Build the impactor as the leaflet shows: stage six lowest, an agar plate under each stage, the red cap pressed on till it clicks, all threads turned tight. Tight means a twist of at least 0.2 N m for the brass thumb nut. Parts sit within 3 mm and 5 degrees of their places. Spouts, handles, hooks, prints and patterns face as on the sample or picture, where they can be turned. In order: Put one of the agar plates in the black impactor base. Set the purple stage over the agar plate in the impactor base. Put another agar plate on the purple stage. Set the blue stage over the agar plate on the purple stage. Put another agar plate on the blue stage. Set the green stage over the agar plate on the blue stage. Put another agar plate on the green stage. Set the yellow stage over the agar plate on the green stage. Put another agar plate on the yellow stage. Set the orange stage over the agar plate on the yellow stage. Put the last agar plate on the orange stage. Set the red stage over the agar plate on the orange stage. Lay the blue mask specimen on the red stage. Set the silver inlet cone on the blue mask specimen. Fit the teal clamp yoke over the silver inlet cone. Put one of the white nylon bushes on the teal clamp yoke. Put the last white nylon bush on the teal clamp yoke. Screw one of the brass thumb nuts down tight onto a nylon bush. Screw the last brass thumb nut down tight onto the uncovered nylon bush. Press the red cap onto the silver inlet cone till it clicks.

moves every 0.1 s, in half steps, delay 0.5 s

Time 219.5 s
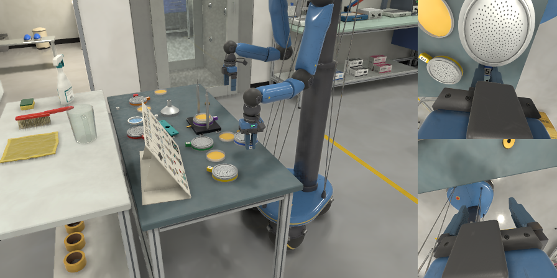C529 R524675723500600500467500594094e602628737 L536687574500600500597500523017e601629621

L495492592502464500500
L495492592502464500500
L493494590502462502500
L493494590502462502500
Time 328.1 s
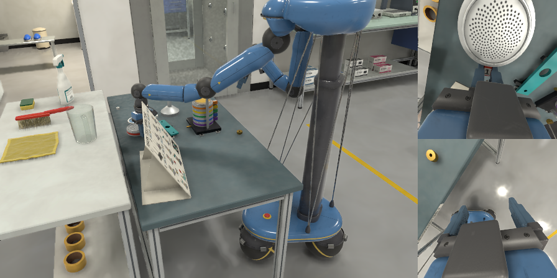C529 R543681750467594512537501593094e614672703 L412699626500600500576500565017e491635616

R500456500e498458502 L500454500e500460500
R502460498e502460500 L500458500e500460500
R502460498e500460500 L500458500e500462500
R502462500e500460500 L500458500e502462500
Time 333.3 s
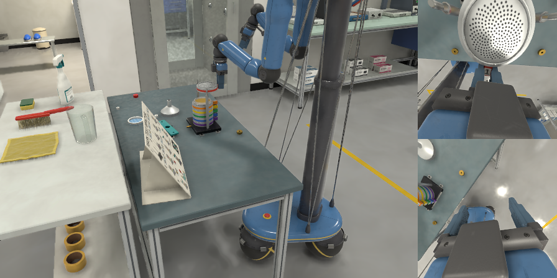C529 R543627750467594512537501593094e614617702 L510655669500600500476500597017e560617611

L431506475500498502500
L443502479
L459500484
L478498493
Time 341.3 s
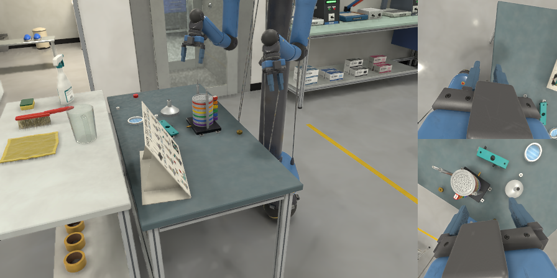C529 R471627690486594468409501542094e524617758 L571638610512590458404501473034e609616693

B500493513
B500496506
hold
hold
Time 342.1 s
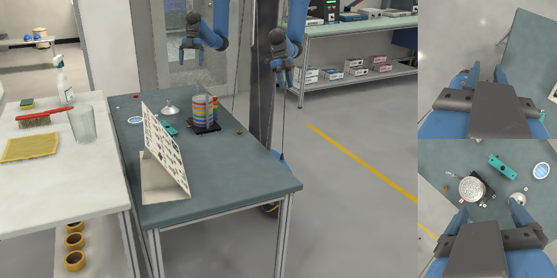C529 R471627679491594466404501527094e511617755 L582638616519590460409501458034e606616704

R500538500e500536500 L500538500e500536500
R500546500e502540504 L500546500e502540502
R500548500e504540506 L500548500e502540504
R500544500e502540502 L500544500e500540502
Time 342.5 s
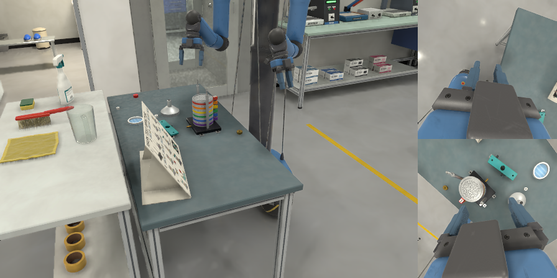C529 R471627679491594466404501527094e512618755 L582638616519590460409501458034e606617704

R500540500e500540500 L500540502e500540500
R500538502e500540500 L500538502e500540500
R500538500e500540500 L500538500e500540500
R500538500e500540498 L500538500e500540498
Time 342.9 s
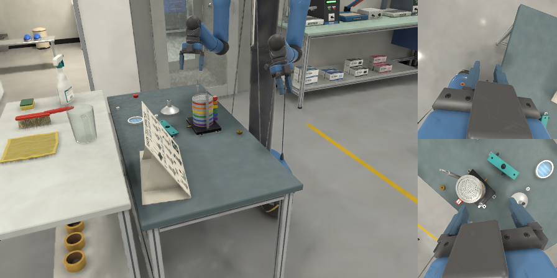C529 R471635679491594466404501527094e512624755 L582646616519590460409501458034e606623704

R500538500e500540498 L500538500e500540498
R500536500e498540498 L500534500e500540498
R500526500e496540492 L500524500e498538494
L500512500
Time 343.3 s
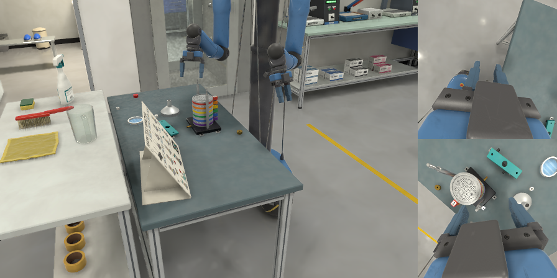C529 R471646679491594466404501527094e512635756 L582656616519590460409501458034e606634704

hold
hold
hold
hold
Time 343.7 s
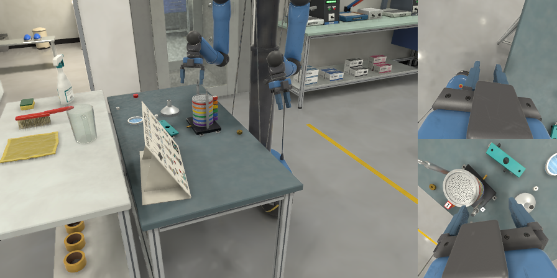C529 R471653679491594466404501527094e512642756 L582664616519590460409501458034e606641704

R485502483502498500497
R468504466502496502496
R454512466504494502500
R445520477504490500500
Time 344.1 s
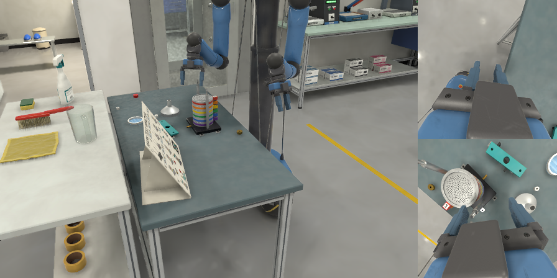C529 R471654679491594466404501527094e511644755 L582665616519590460409501458034e606644704

R423532490504486500497
R414538502504482500500
R408540509504480500497
R407542513504476502500
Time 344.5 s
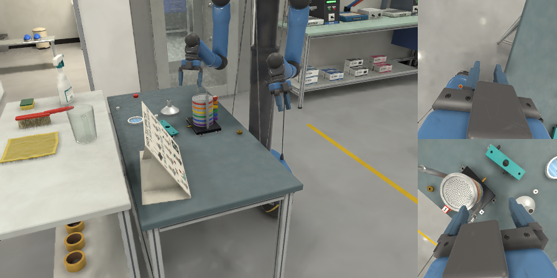C529 R467655676491594467403500526094e509644750 L582665616519590460409501458034e606644704

R405542517504474502497
R405544517504476502500
R405544517504476502497
R403546517506474502500
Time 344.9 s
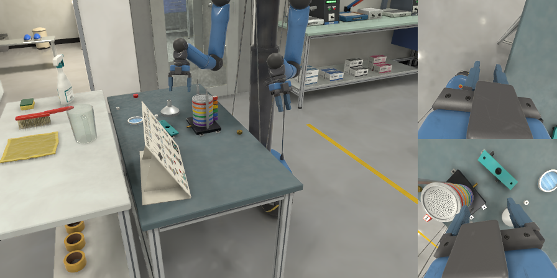C529 R452661673496595469401501515087e501643744 L582665616519590460409501458034e606644704

R405548517504472502497
R409550517504472502500
R419554516504472504497
R432554511504472504500
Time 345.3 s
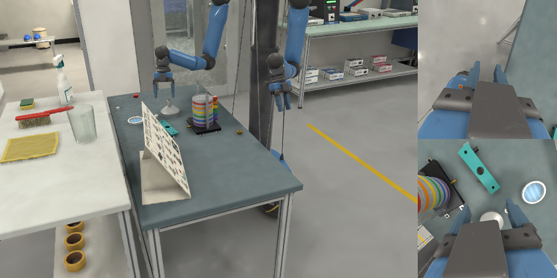C529 R431671676501596472400500497081e490640739 L582665616519590460409501458034e606644704

R458546508504478502497
R482534503502484502500
R496518500500492504497
R502504500500498502500
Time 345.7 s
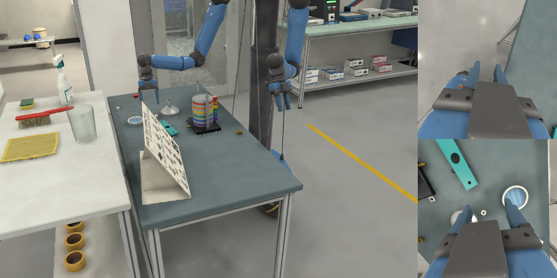C529 R411682679507597476403501476075e475633734 L582665616519590460409501458034e606644704

R502500500500500500497
hold
R500500500500500500497
hold
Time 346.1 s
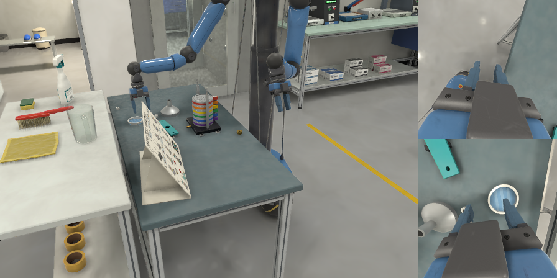C529 R400692681510597480409501459066e465627731 L582665616519590460409501458034e606644704

R500500500500500500497
R500502500
R498514500500502502497
R496530498
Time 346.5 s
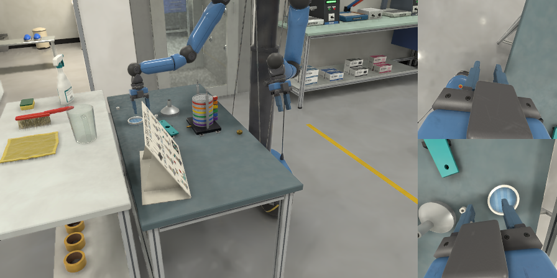C529 R401692681509597480409500459063e465627731 L582665616519590460409501458034e606644704

R498536498502502500497
R498532498
R500526500500500500497
R502520500
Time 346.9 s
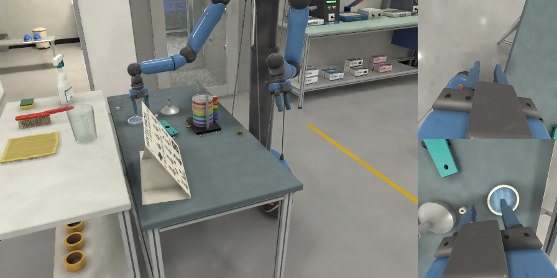C529 R400693681509597480409500459057e465627731 L582665616519590460409501458034e606644704

R500510500500500500497
R500502500
R500498500500500500497
hold
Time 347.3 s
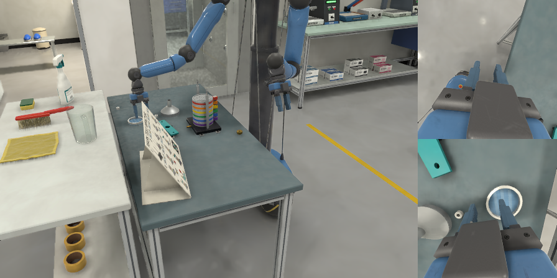C529 R400700681509598480408500460051e463625730 L582665616519590460409501458034e606644704

R500500500500500500497
hold
R500500500500500500497
hold
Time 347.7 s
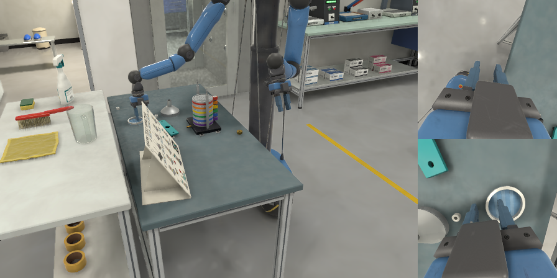C529 R400703681509598480408500460045e462624729 L582665616519590460409501458034e606644704

R500498500500500500497
hold
R500500502500500500497
hold
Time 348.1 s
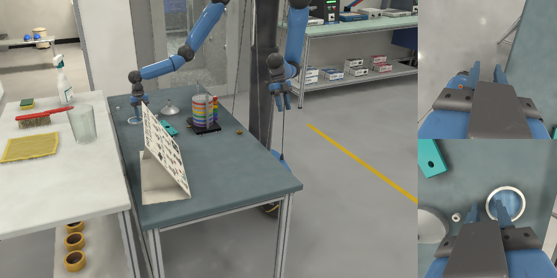C529 R400703681509598480408500460039e462624729 L582665616519590460409501458034e606644704

R502500500500500500497
hold
R500498500500500500497
hold
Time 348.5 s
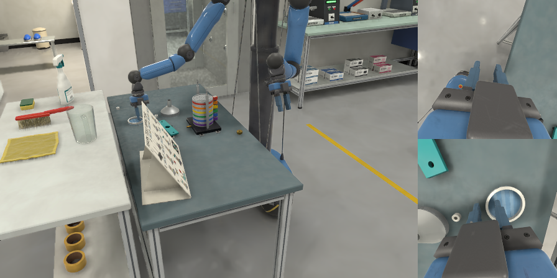C529 R400703681509598480408500460030e462624729 L582665616519590460409501458034e606644704

R500500500498500500497
R500500500
R500500502500500500497
hold
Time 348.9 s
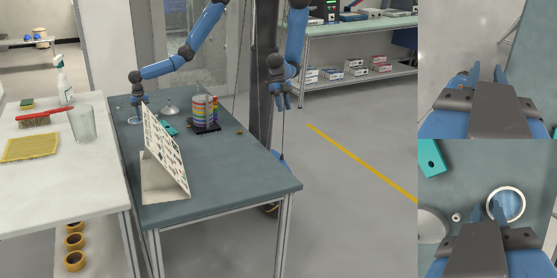C529 R400703681509598480408500460027e463624729 L582665616519590460409501458034e606644704

R500498500500500500497
hold
R500500500500500500497
R500500500
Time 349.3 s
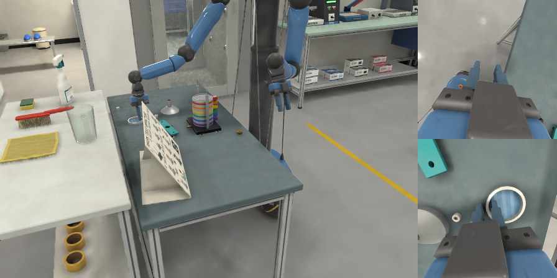C529 R400703681509598480408500460018e463624729 L582665616519590460409501458034e606644704

R500500500500500500497
hold
R500500500500500500497
hold
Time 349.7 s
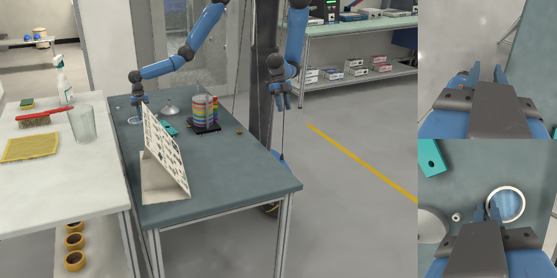C529 R400703681509598480408500460015e463624729 L582665616519590460409501458034e606644704

hold
hold
hold
R502474500
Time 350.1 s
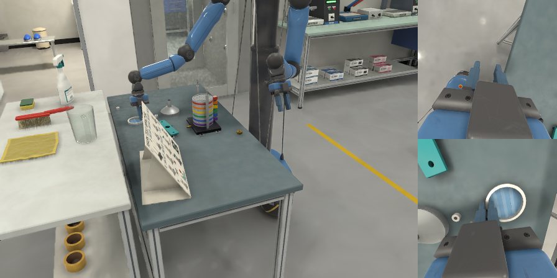C529 R400703681509598480408500460008e462624729 L582665616519590460409501458034e606644704

R506450500
R528442495500502500500
R556444489
R581456484500502500500
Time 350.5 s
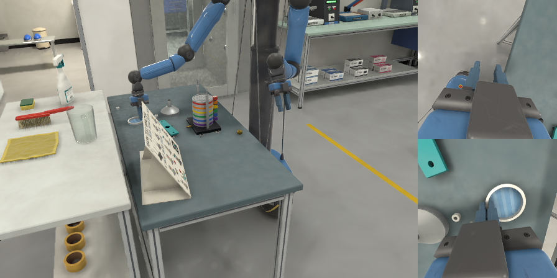C529 R400703681509598480408500460008e462624729 L582665616519590460409501458034e606644704

R599468481500502500500
R605478481500502500500
R605484481
R607488481500502498500
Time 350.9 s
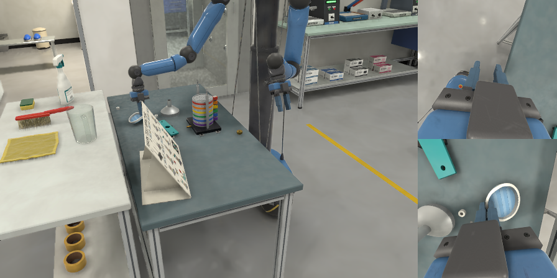C529 R402694680509598480408500461008e467628731 L582665616519590460409501458034e606644704

R607490481
R601492481
R591494483500502498500
R571496486
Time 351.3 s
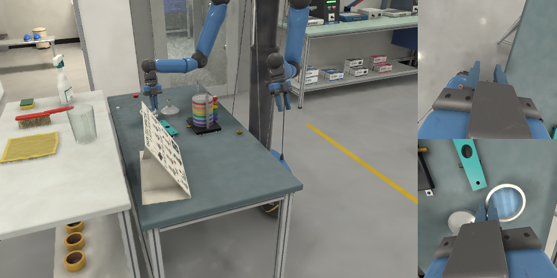C529 R422686677507598480407499462007e482636735 L582665616519590460409501458034e606644704

R548496492
R524498495
R508500498500500500500
hold
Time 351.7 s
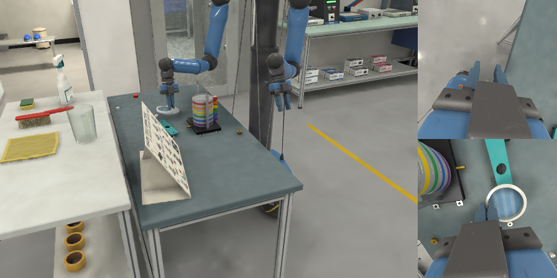C529 R447684672507598480407499463007e498642741 L582665616519590460409501458034e606644704

hold
L500498500
R500490500e500492500 L500490500e500492500
R500476500e500476500 L500474500e500476500
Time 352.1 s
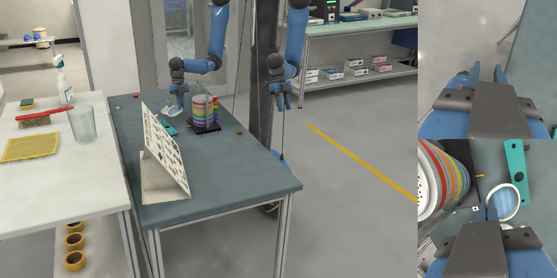C529 R456683670508598480407500464007e501643743 L582665616519590460409501458034e606644704

R498460500e500462500 L500460500e500462500
R500450502e498458498 L500450502e500458498
R500450502e498458498 L502450502e498458498
R500454500e498458498 L502454500e500458498
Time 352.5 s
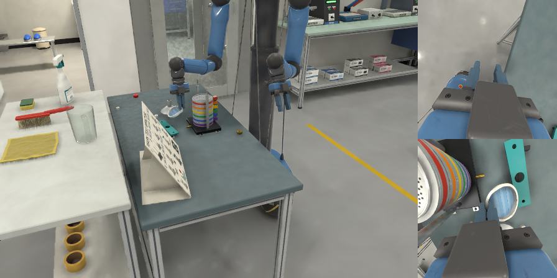C529 R457683670508598480407500464007e501642743 L582665616519590460409501458034e606643704

R500456500e500458500 L500458500e500458498
R500458500e500460500 L500460500e500460500
R500466500e500460500 L500466500e500460502
R500478500e502464502 L500476500e502464506
